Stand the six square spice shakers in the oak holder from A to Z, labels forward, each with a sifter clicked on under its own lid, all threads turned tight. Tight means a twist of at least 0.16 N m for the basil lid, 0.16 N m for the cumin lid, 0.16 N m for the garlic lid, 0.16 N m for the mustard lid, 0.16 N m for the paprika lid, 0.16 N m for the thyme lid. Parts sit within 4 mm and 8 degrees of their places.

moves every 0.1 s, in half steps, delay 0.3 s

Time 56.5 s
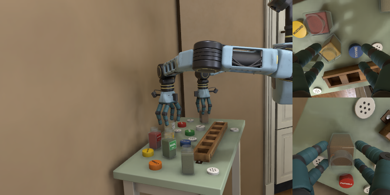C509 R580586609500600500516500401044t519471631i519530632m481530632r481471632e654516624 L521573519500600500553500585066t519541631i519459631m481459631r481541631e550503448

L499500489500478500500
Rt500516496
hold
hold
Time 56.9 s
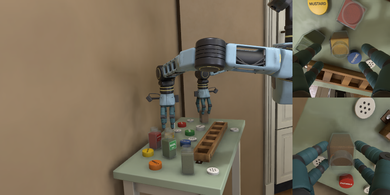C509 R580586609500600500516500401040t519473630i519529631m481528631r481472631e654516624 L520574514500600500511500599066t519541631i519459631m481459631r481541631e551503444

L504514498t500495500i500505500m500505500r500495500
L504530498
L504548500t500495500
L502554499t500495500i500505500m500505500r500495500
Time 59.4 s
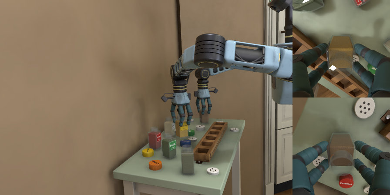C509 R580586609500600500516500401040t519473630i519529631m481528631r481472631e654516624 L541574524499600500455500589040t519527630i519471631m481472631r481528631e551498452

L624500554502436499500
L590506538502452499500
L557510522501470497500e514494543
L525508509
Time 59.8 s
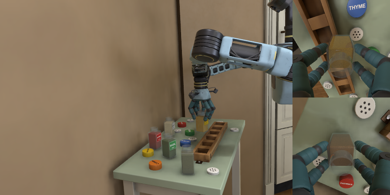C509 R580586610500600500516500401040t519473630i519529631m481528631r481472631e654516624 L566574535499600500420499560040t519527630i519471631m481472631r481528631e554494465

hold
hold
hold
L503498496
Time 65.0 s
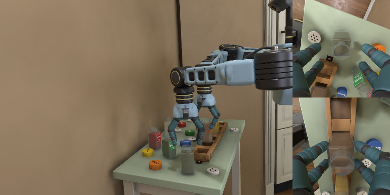C509 R558576504500600500410500545040t519473630i519529631m481528631r481472631e603506565 L530574457500600500401500514066t519541631i519459631m481459631r481541631e576513397

R505522502 L503546501t500495500m500505500r500495500
R504526503 L503550501500502500500t500495500i500505500m500505500r500495500
R503530501 L503546501500502500500t500495500i500505500m500505500r500495500
R503530501 L504536500t500495500i500505500m500505500r500495500
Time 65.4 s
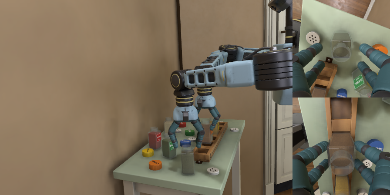C509 R558578504500600500410500545040t519473630i519529631m481528631r481472631e603507565 L530579458500600500401500515058t519537631i519462631m481463631r481538631e576514397

R503522501 L504520500t500495500i500505500m500505500r500495500
R504514500 Lt500495500i500505500m500505500r500495500
Lt500495500i500505500m500506500r500495500
Lt500501500i500505500m500506500r500494500
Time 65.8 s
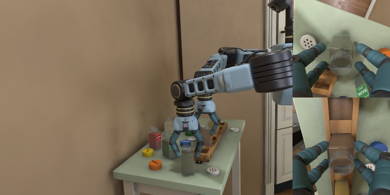C509 R558584504500600500411500545040t519473630i519529631m481528631r481472631e602510565 L530586457500600500401500516047t519531631i519467631m481468631r481533631e575514398

Lt500499499i500502499m500502499r500498499
Rt500515497m500474491 Lt500493498i500511497m500511497r500489497
Lt500485496i500520494m500520494r500480494
Rt500511498i500480495m500480494r500519495 Lt500482496i500526492m500526492r500474492
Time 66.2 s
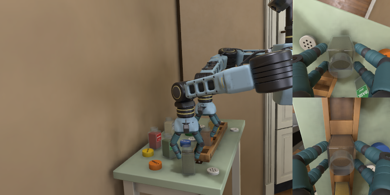C509 R558584504500600500410500545040t519472630i519529631m481528631r481472631e602510565 L530586457500600500401500516044t519530631i519470632m481471632r481530632e575514398

R503500501t500504499i500493499m500493499r500507499 Lm500525492
Rt500499500i500501500m500501500r500499500 Lt500484496
R503490501t500497500i500503500m500503500r500497500
R503476501t500495500i500505500m500505500r500495500
R504450503t500493500i500507500m500507500r500493500
R504430503i500505500 L504496503
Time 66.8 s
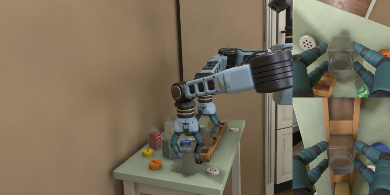C509 R558584504500600500410500545044t519470631i519530631m481530631r481470631e602510565 L530586457500600500401500516040t519527630i519471631m481472631r481528631e575514398

R504436512t500497500m500503500r500497500e505468509 L507488510500504500500
R503458528e506474520 L515474524500510500500
R504480563e511484551 L531442558500524500500
R505492604e520488580 L550410594500536500500
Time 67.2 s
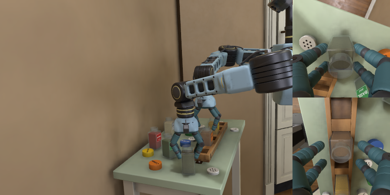C509 R558574505500600500410500545056t519464631i519536631m481536631r481464631e603506566 L531586458500600500401500516040t519527630i519471631m481472631r481528631e575514398

R508496638e532490603 L566384624500548500500
R509498656e542496609 L576372638500556500500
R510500663e553498608 L581380643500560500500e439432594
R508500664e558500600 L583400642500560500500e443434610
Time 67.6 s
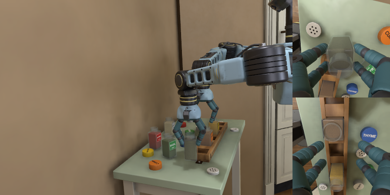C509 R558572520500600500410500545056t519464631i519536631m481536631r481464631e607502580 L538572472500600500406500535040t519527630i519471631m481472631r481528631e569508403

R508500664e562502591 L583436644501560497500e448442623
R508500664e566506581 L582466645501560497500e454452638
R508500664e564508570 L583488646502560499500e465464646
R508500664e562510560 L583496646502560499500e476476651
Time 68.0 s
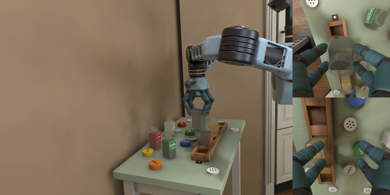C509 R560572550500600499410500544056t519464631i519536631m481536631r481464631e617502599 L551554498499600499425500567040t519527630i519471631m481472631r481528631e559495422

R508508664e557514551 L583500646502560499500e490486655
R508518664e549520542 L583498646504560498500e502494657
R508546664e540532533 L582498645504560498500e517502654
R507574662e527542524 L582502645504560498500e532510653
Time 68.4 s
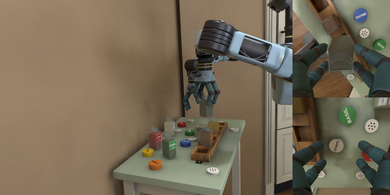C509 R560572579500600499410500544056t519464631i519536631m481536631r481464631e630504611 L566553524499600498455501589040t519527630i519471631m481472631r481528631e554490449

R506590651e514548513 L580512646502560499500
R506592635 L579526644504560498500
R504570597 L575554632504560500500
R503542557 L567578616504560500500
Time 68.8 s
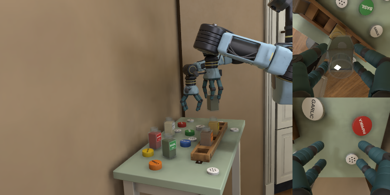C509 R561583609500600499410501545056t519464631i519536631m481536631r481464631e636510616 L580553550500600498491502600040t519527630i519471631m481472631r481528631e559491478

R501518522 L548594581504556500500
L529592546504550500500
L512570518504536500500
L505542504503524501500
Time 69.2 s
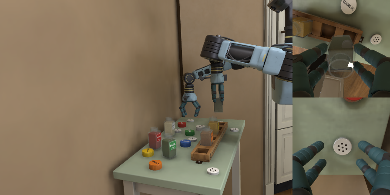C509 R562593623500600499410501545056t519464631i519536631m481536631r481464631e636516617 L592566572500600498527502596040t519527630i519471631m481472631r481528631e571501499

R501498497 L502518499
hold
hold
hold
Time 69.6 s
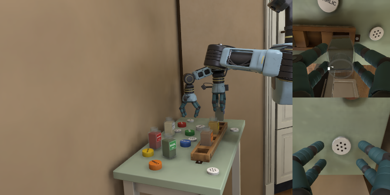C509 R562593623500600500410500544056t519464631i519536631m481536631r481464631e636516617 L593576575500600499544500590040t519527630i519471631m481472631r481528631e572507502

hold
hold
hold
L499498494
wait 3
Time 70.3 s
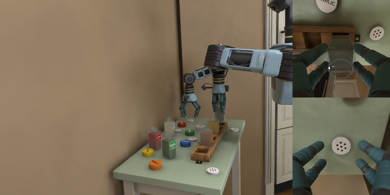C509 R562593623500600500410500545056t519464631i519536631m481536631r481464631e636516617 L593576575500600500544500590040t519527630i519471631m481472631r481528631e572507502

hold
R501508497t500505500i500495500m500495500r500505500 L499506498
R500518496 L499514498
R500528496t500505500i500495500m500495500r500505500 L499522498
R500532496t500505500i500495500m500495500r500505500 L499526498
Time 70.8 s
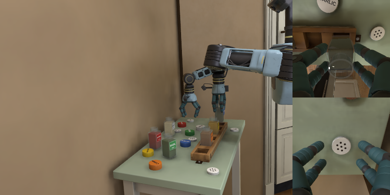C509 R562594623500600500410500545055t519464631i519536631m481535631r481464631e635516617 L593576574500600500544500590040t519527630i519471631m481472631r481528631e572507502

R500528496t500505500i500495500m500495500r500505500 L500528496
R503522496t500505500i500495500m500495500r500505500 L502528495
R501512497t500505500i500495500m500495500r500505500 L503522496
Rt500505500i500495500m500495500r500506500 L501514497
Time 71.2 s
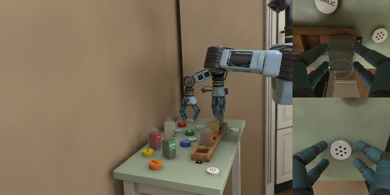C509 R562599623500600499410500545043t519471631i519530631m481530631r481470631e634519616 L592581575500600500544500590040t519527630i519471631m481472631r481528631e572509502

Rt500505500i500495500m500495500r500506500 L501506497
R503500496t500505500i500495500m500495500r500506500
Rt500505500i500495500m500495500r500506500
Rt500505500i500495500m500495500r500506500
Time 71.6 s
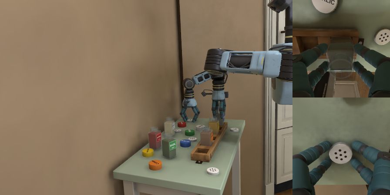C509 R562601623500600500410500545031t519477631i519524631m481524631r481475631e634520615 L593584574500600500544500590040t519527630i519471631m481472631r481528631e572511503

Rt500505500i500495500m500495500r500506500
Rt500501500i500499500m500499500r500502500
Rt500506498i500490497m500489497r500510497
Rt500511495i500481492m500480492r500519492
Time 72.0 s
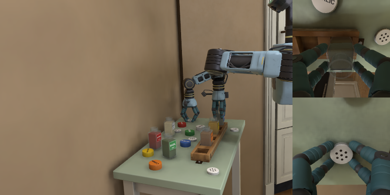C509 R562601622500600500410500545023t519482631i519520632m481521632r481480632e634520615 L593584574500600500544500590040t519527630i519471631m481472631r481528631e572511503

Rt500516493i500475488m500474488r500525488
Ri500477490m500476489r500524489 Lt500488497i500519495m500519494r500482495
Rr500523490 Lt500496499i500507499m500507499r500494499
Rt499512495 Lt500501500i500499500m500499500r500501500
Ri500483493m500482493r500518492 L499492498t500503500i500497500m500497500r500503500
Ri500482492m500482492r500520491 L499478498t500505500i500495500m500495500r500505500
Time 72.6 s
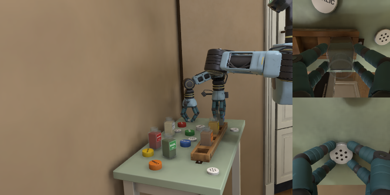C509 R562600623500600500410500545012t519487629i519515629m481516630r481484630e634520616 L593584574500600500544500590040t519527630i519471631m481472631r481528631e572511503

L496444497t500507500i500493500m500493500r500507500
L494416494i500495500r500505500
L478406480500502500500i500498500m500496500r500503500
R503506496 L460414463500506500500m500499500
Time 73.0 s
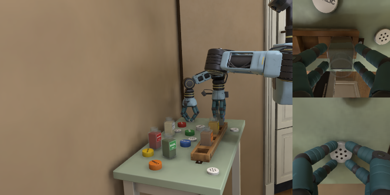C509 R562600622500600500410500545011t520487629i519514629m481515629r481485630e634520615 L593582574500600500544500590048t519532630i519467631m481468631r481532631e572509502

R508498489 L432444441499508498500
R515484476 L411480423499510498500
R534450445 L398522411499512498500
R554412414e554444528 L394554407498512501500
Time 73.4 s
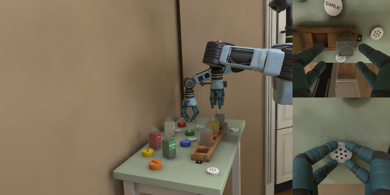C509 R562600622500600500410500545011t520487629i519514629m481515629r481485630e634520616 L588566570500600501546500589056t519536631i519464631m481464631r481536631e567501495

R573382386e567430528 L397584405498512501500
R586370372 L401602408498512501500
R589382364 L404606413500512500500e469546428
R587404365 L413598422500510500500e478538442
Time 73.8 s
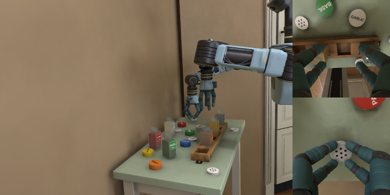C509 R568590612499600500410499544012t520487629i519515630m481514629r481486629e644511620 L569571556500600500552500585056t519536631i519464631m481464631r481536631e556504478

R583440374 L436570444501508502500e486528457
R576470387 L462542463
R558494417 L484518483
R536506449
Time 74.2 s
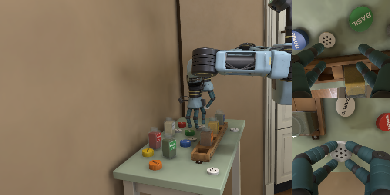C509 R583571588498600501410498545012t520487629i519515630m481514629r481486629e652503622 L552589541501600500558499582056t519536631i519464631m481464631r481536631e551511467

R516508475 L499500498498500501500
hold
L502500499
hold
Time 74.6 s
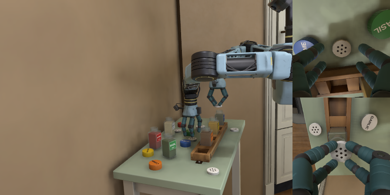C509 R592569575499600500410499545012t520487629i519515630m481514629r481486629e651502622 L549593538500600500559500581056t519536631i519464631m481464631r481536631e550513465

hold
hold
hold
R502500499 L503498501
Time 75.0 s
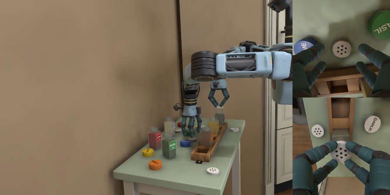C509 R593570574500600500410500545012t520487629i519515630m481514629r481486629e651502622 L549593538500600500559500581056t519536631i519464631m481464631r481536631e551513466

hold
hold
hold
hold
R502504499 L501510497t500495501i500505500m500505500r500495500
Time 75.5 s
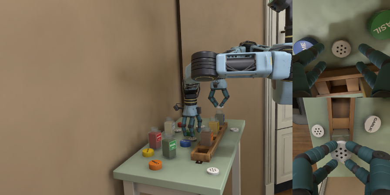C509 R593570574500600500410500545012t520487629i519515630m481514629r481486629e651502622 L549593538500600500559500581056t519536631i519464631m481464631r481536631e551513466

R504510498 L501520497
R504516498 L501532497t500495500i500505500m500505500r500495500
R501518497 L501536497t500495500i500505500m500505500r500495500
R501518497 L501532497t500495500i500505500m500505500r500495500
R502518499 L501524497t500495500i500505500m500505500r500495500
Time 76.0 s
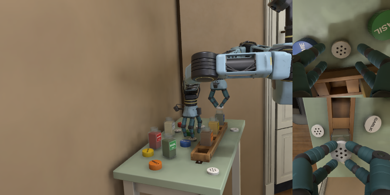C509 R593571574500600500410500545012t520487629i519515630m481514629r481486629e651503622 L549596538500600500559500581048t519532631i519467631m481467631r481533631e551514466

R504520498 Lt500495500i500505500m500505500r500495500
R502520499 Lt500495500i500505500m500505500r500495500
R501520497 Lt500495500i500505500m500505500r500495500
R502526499 Lt500495500i500505500m500505500r500495500
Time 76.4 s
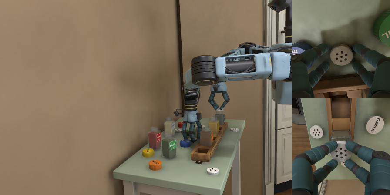C509 R593575574500600500410500545012t520487629i519515630m481514629r481486629e651504622 L549601538500600500559500581038t519527631i519472631m481472631r481528631e551517467

R502528499 Lt500495500i500505500m500505500r500495500
R502526499 Lt500495500i500505500m500505500r500495500
R502512499 Lt500495500i500505500m500506500r500495500
R502500499 Lt500499500i500501500m500502500r500499500
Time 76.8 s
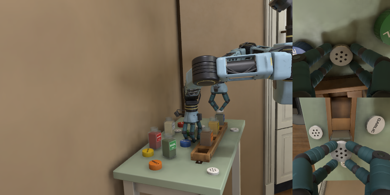C509 R593575574499600500410499545012t520487629i519515630m481514629r481486629e651505622 L549601538500600500559500581028t519522631i519478631m481477631r481523631e551517467

R502498499 L500504500t500494498i500510497m500511497r500490497
L500504500t500488495i500519492m500520492r500481492
Lt500484493i500525489m500525489r500475489
Lr500477490
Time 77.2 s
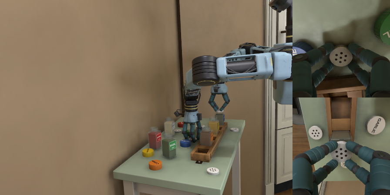C509 R593576574500600500411500545012t520487629i519515630m481514629r481486629e651505622 L549601538500600500559500581023t519519631i519480632m481479632r481520631e551517467

hold
Rt499510496r500518491 L502500499t499487495
Rt499503499i500489496m500490496r500510496 L502492499
R502496499t499491501i500505500m500506500r500495500 L503480496
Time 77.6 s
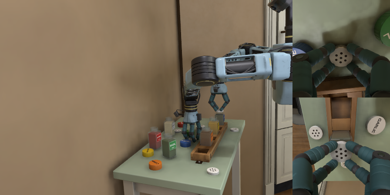C509 R593576574500600500410500545012t520487629i519515630m481514629r481486629e651505622 L549601538500600499559500581017t520516629i519482630m481481630r481518630e551517467

R502486499500494500500t499482503i500516502m500517502r500483502 L503446494
R504476495500484500500t499481502i500519501m500520502r500481501e501486497 L505414484502500499500
R518470486500460500500i500516501m500516502r500484501e506484499 L511384458
R535472472500436500500t499495500i500507500m500507500r500493500e509488500 L520372426
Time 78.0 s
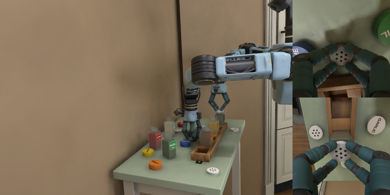C509 R593575574500600500410500544022t519480630i519518630m481518629r481483630e651505622 L549598538500600500559500581010t520513629i519487629m481485629r481516630e551515466

R561482454500418500500m500502500e515496503 L529378396500500500500
R578492442500408500500e512498501 L534398380
R570508449502402499500e503504501 L534434377
R551526464502400499500e496508502 L531468388
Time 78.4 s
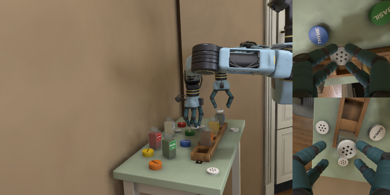C509 R598570570500600499401500511049t518467631i519532631m481532631r481468631e653502622 L552576527500600501559499581010t519513629i519487629m481485629r481516630e550504451

R526558481499400498500 L523500420
R510582493499402498500 L515516451
R504596498499408498500 L508516477
R503592501500416500500
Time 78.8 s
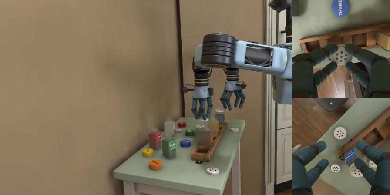C509 R608574563500600500413500451049t518467631i519532631m481532631r481468631e653504623 L557568507499600502559499581010t519513629i519487629m481485629r481516630e554501431

R504570500500438500500
R504542498501462502500
R504518498
Re497498499
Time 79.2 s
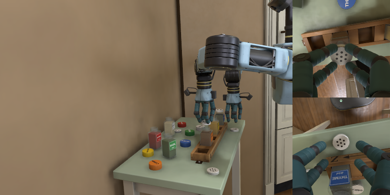C509 R609591563501600500449500414049t518467631i519532631m481532631r481468631e649511623 L558570505500600501559499581010t519513629i519487629m481485629r481516630e554502429

hold
R500498500500500500500
hold
R502500499
